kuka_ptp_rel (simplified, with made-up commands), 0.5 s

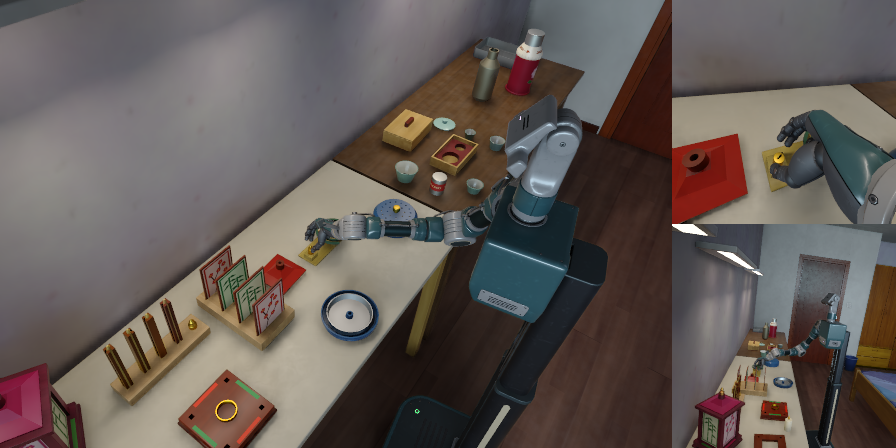R joints 22 21 -35 88 -9 -65 94, 627 -134 73, 36 28 -89, 68 -73 5, 34, tips 15 22 125, 24 72 125, 6 71 125, -10 40 66, -21 39 59. Torso joints 902. Base. Camera 108 844 1270, 29 -65 -71, -89 -44 4

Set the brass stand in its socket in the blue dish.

PTP_REL {A1 -0.82, A2 -0.93, A3 -0.10, A4 -3.66, A5 -1.73, A6 3.64, A7 1.22}
GRIP(35.5)
